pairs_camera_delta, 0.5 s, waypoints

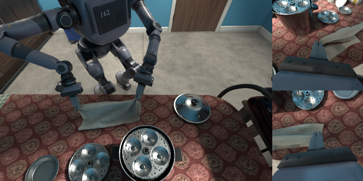R -307 86 699, 15 93 32, -97 20 -11, 2. L 10 32 711, -32 95 -6, -87 -26 42, 3. Camera 1211, -3 -64 -77

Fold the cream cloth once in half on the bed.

R: position x=+19 y=+21 z=-47 rotation rx=-3.2 ry=+1.0 rz=+0.0 grip=+3 | L: position x=+17 y=+19 z=-47 rotation rx=-10.4 ry=-1.2 rz=-3.7 grip=+3
